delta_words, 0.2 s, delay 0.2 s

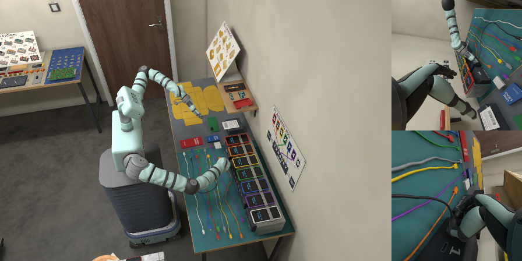R 165 1596 1100, 48 87 9, -27 5 96, 2, tips 16 27 91, 16 44 92, 5 38 53. L -28 1359 1371, 59 81 7, -36 17 92, 81, tips 13 10 103, 18 -89 104, 3 -90 105. Base. Camera 1635, -3 75 67, 100 3 0

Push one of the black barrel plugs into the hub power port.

R right 5 away 2 tipaway 0 close 2t500519489i503484488m500500500 L right 1 B500500500
